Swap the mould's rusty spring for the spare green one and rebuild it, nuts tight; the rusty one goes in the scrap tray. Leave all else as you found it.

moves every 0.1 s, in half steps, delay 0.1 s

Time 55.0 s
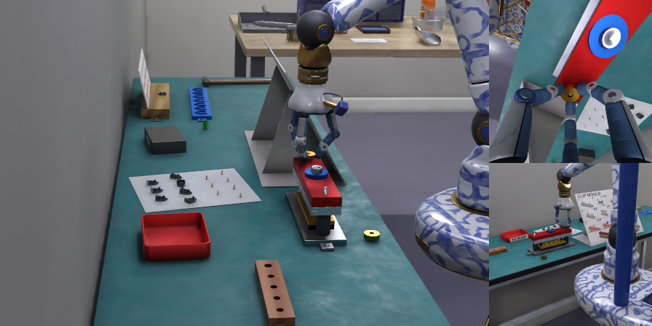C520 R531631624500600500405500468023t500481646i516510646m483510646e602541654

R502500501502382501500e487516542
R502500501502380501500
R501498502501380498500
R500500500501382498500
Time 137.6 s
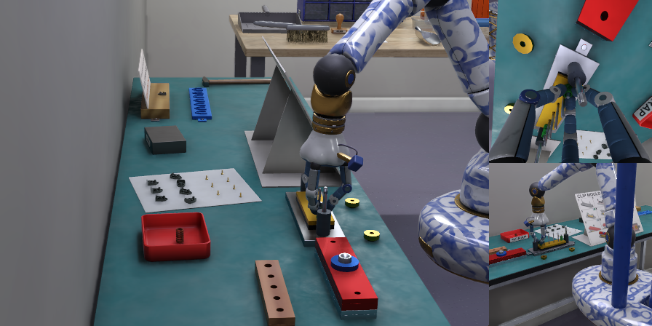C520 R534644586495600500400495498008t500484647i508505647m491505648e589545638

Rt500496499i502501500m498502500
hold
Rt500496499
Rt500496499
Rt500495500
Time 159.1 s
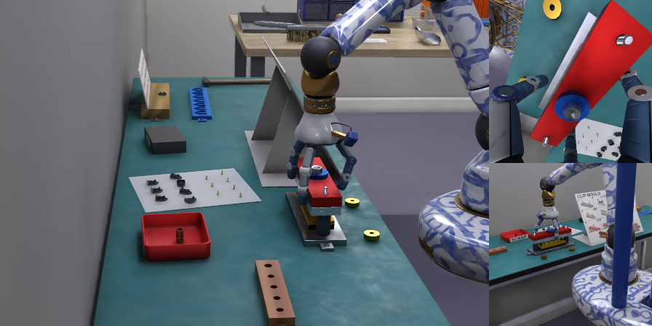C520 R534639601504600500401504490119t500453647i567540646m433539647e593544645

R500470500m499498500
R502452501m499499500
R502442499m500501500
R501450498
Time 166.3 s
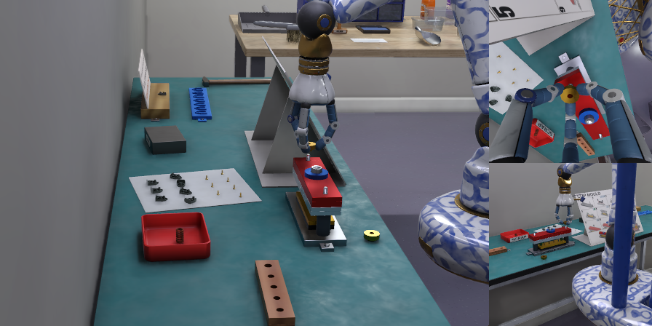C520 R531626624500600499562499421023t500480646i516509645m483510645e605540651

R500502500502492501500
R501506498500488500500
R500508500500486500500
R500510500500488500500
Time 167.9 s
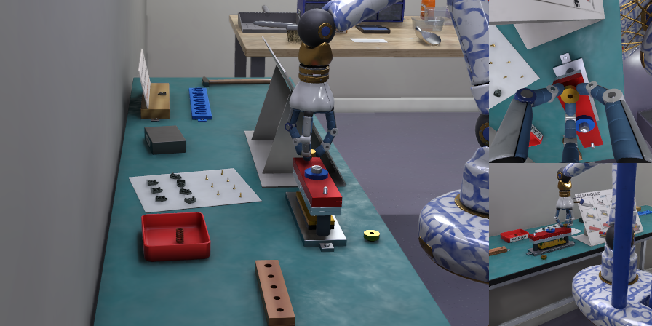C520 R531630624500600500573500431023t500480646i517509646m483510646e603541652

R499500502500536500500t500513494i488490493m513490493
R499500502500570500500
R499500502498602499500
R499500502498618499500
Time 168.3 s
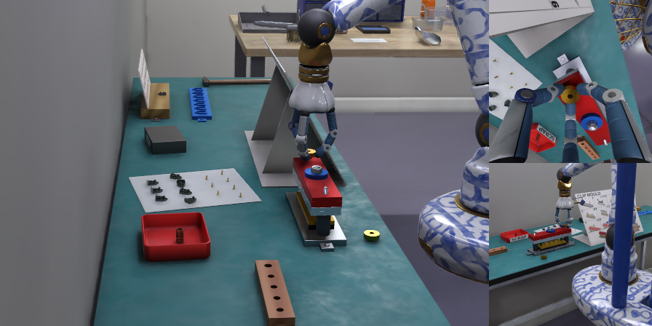C520 R531630624500600500542500409023t500481646i517509646m483510646e604540648

R499500502500620500500
R499500502500622500500
R499500502498622499500
R499500502498620499500
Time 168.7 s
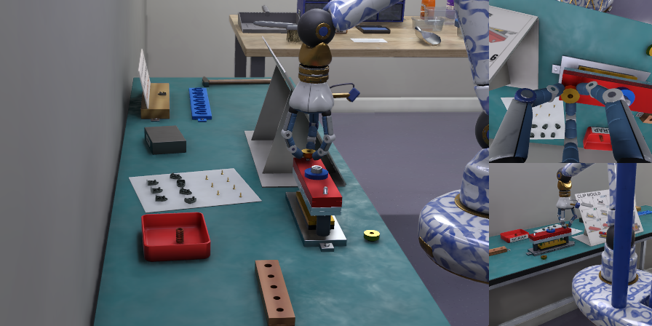C520 R531630624500600499446499416023t500481646i517509646m483511646e605538643

R499500502500620500500
R499500502501620498500m512488493
R499500502498620499500e499500496
R500500500498620499500
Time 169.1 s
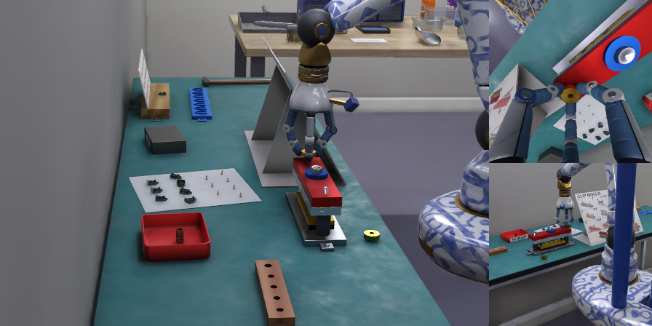C520 R531630624500600500402500479023t500480646i518508646m484510646e606538640

R502500501500620500500i486492493m511489493
R500500500500618500500
R500500500498620499500
R500500500498620499500
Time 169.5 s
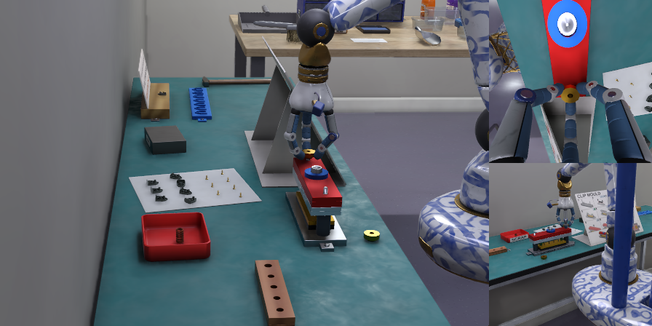C520 R531630624500600499430500572023t500480646i517509646m483510646e606538638

R500500500500618500500
R500500500500620500500
R500500500500620500500
R500500500500618500500
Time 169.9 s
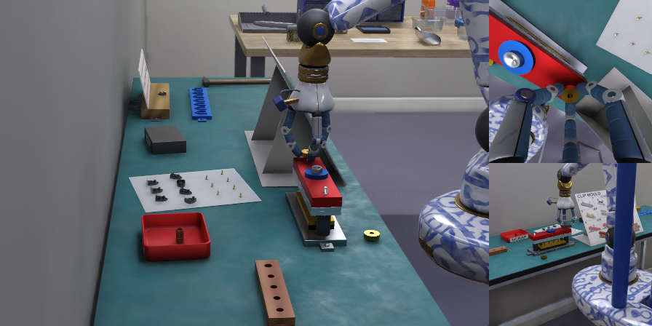C520 R531630624500600500512500599023t500480646i517509646m483510646e606537636

R500502500500618500500
R500502500500618500500
R498500499500612500500
R498500499500572500500
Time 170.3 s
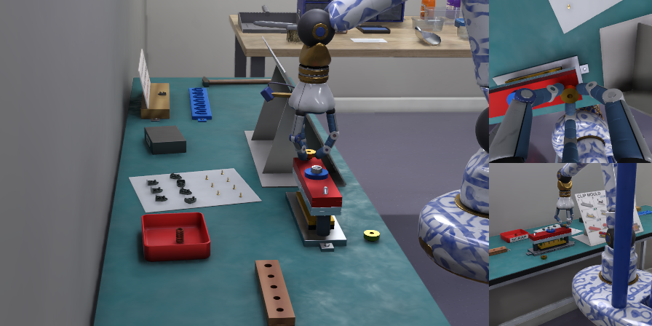C520 R531630624500600500578500563023t500480646i517509646m483510646e607537634

hold
R498500501500504500500
hold
Rt500510496i491493495m509491495
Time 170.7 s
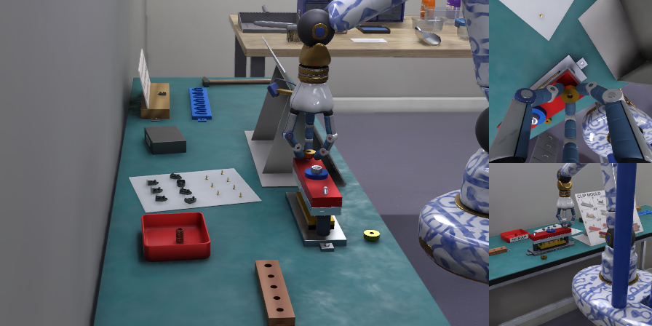C520 R531630624500600500590500545023t500480646i516509646m482510646e606537634

Rt500503499i497497499m503497499
R500502500500494500500t500499500i501500500m500501500
R500502500500482500500t500499500m499501500
R498500499500464500500t500498500i502501500e499500510
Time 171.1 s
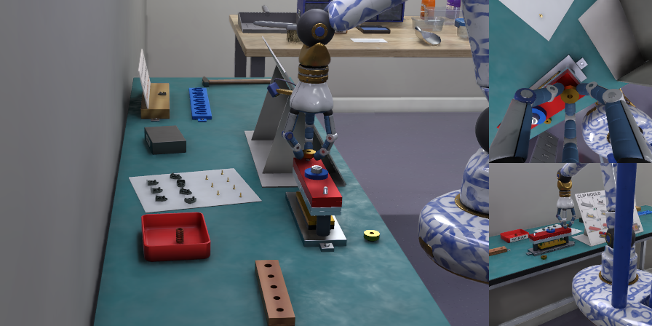C520 R531630625500600500587500549026t500479646i517510646m481511646e606537634

R500500500500430500500t500498500i502501500m498501500
R500500500500398500500i502500500
R500500500500382500500
R499498502500382500500t500499500i502501500
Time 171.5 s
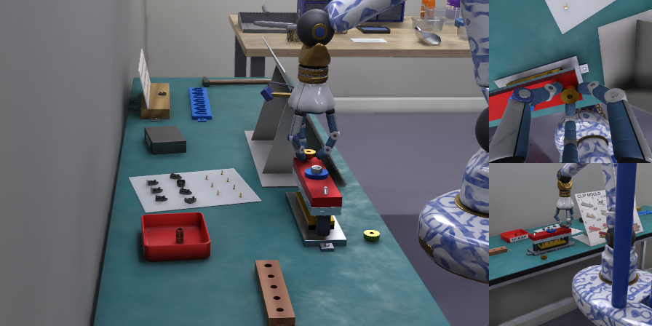C520 R531630624500600500547500588030t500477646i519511646m480511646e606538636

R500498500500382500500
R501500498500382500500t500498500i502501500m499501500
R500500500500382500500
R500500500500380500500e500502515
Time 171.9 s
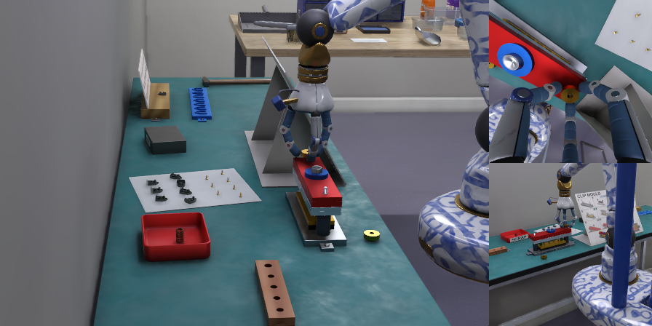C520 R531630624500600500461500592033t500475646i521512646m479512646e606538637

R500498500500380500500
R499498502500380500500
R500500500500380500500
R500500500500382500500
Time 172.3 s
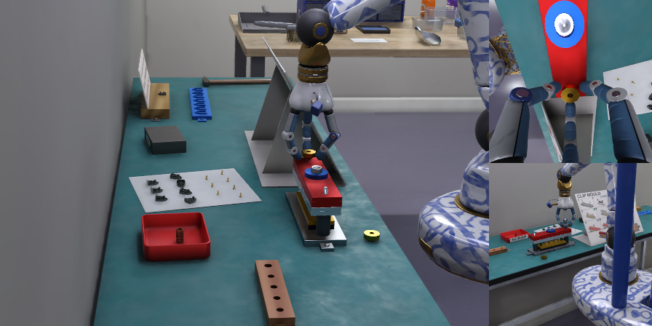C520 R531630625500600500404500527034t500475646i522512646m478513646e606538639

R500500500500380500500
R500500500500380500500e498502516
R500498500502382501500
R500498500502382501500
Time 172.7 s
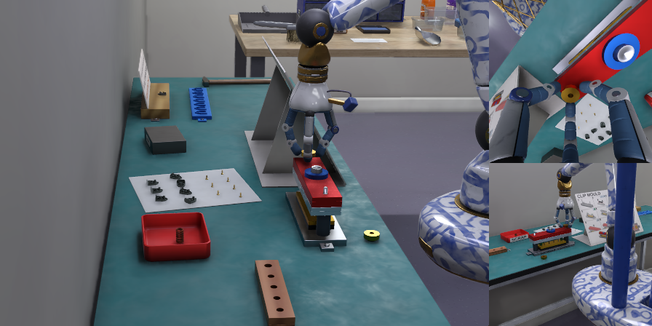C520 R531630625500600500426500433034t500475646i522512646m478513646e605538642

R501500498500380500500e497504520
R500500500500380500500
R499500502500382500500
R500498500500380500500e495506526
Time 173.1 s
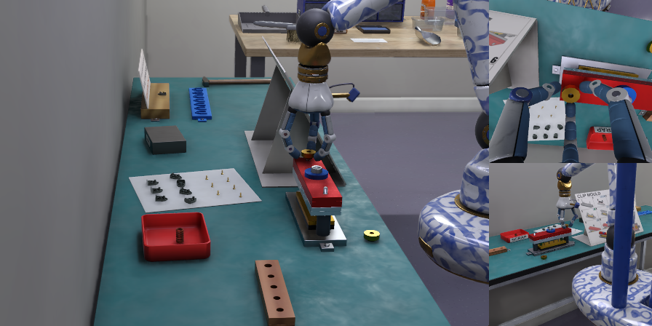C520 R531630624500600500506500400034t500475646i522512646m478513646e604539646

R500498500500380500500
R502500501500388500500
R502500501500430500500
hold
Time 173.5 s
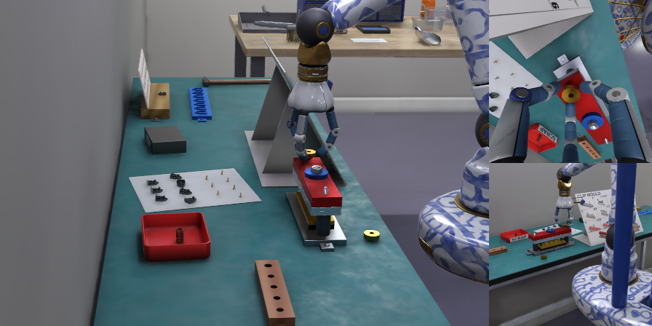C520 R531630624500600500570499429034t500475646i522512646m478513646e603541651

R501500498500496500500
hold
hold
R500500500500504500500t500502500i498499500m502499500
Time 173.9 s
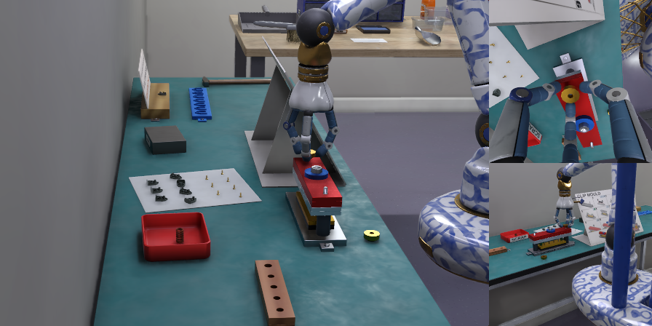C520 R531630624500600500574499432034t500475646i522512646m478513646e603541652

R500500500500506500500t500505500i496498500m504498500
R500498500500518500500
R500498500500534500500t500501500i498499500m502499500
R500500500500568500500t500505498i493496497m507496497
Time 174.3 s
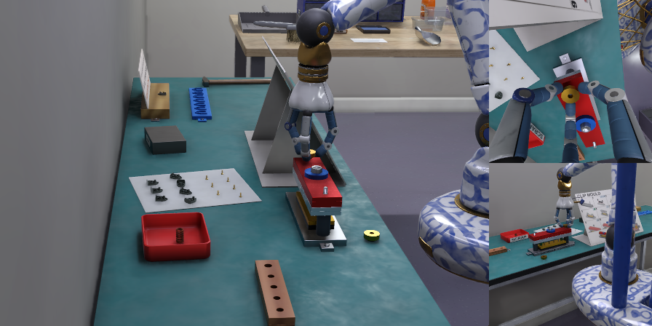C520 R531630624500600500563499422027t500478647i519511646m481511647e604540650

R500500500500602500500t500510496i487493494m513492494e505494481
R498500499500618500500m512492494
R499500502500620500500t500510496i488493494m512491494
R500498500500620500500t500510495i486492493m512490493
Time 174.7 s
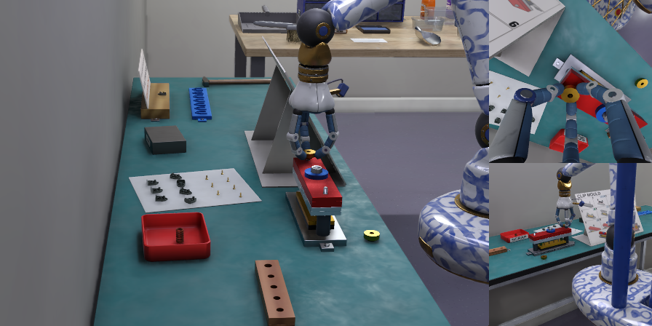C520 R531630624500600500497500400023t500480646i517509646m484512646e605539645

R500498500500618500500t500511495i485492492m513489492
R499500502500618500500
R499498502500620500500
R499498502499620502500
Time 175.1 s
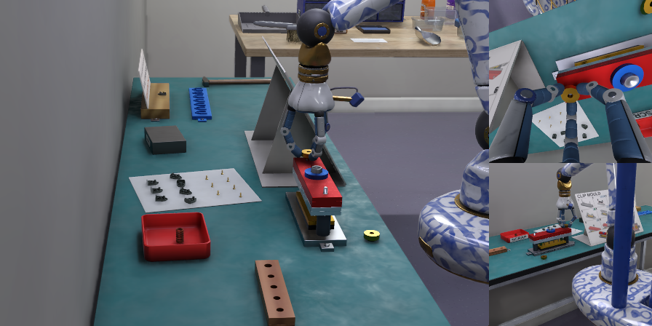C520 R531630624500600500420500439023t500481646i517509646m484511646e605538641

R500498500499620502500
R500498500498618499500
R500498500498618499500
R500498500500620500500e501498496
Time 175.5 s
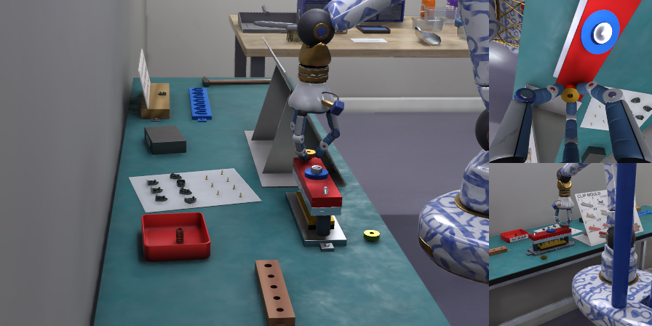C520 R531630624500600500403500524023t500480646i517509646m484511645e606538638

R500498500500620500500m512489493
R500498500498620499500
R500498500499620502500
R500498500499620502500
